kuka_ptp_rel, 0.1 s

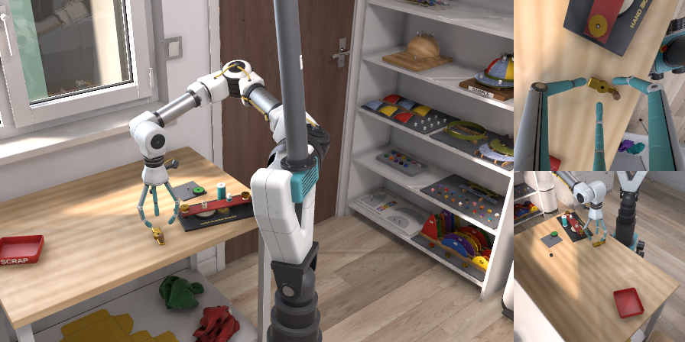R joints 114 36 -115 103 -80 73 110, 508 -90 840, 1 0 -100, -67 74 0, 59, tips 0 -36 199, 32 18 200, -31 18 200. Torso joints 258. Base. Camera -387 1154 1854, 36 -80 -49, -91 -41 1

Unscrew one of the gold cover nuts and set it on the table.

PTP_REL {A1 1.43, A2 2.80, A3 -0.89, A4 1.61, A5 0.07, A6 0.43, A7 8.29}
GRIP(51.4)
SET_thumb({thumb_x 0.0, thumb_y 4.1, thumb_z 0.0})
SET_index({index_x -1.6, index_y -1.0, index_z 0.0})
SET_middle({middle_x 0.7, middle_y -1.0, middle_z 0.0})
SET_torso({t1 2.1})
